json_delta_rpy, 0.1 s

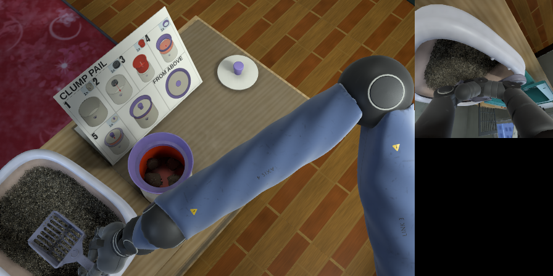R 713 116 180, 33 50 -80, -75 65 9, 0, tips 0 -2 164, 15 -27 119, -15 32 179. Base. Camera 444 -28 1173, 30 -26 -92, -65 -76 0

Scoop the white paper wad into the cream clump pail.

{}
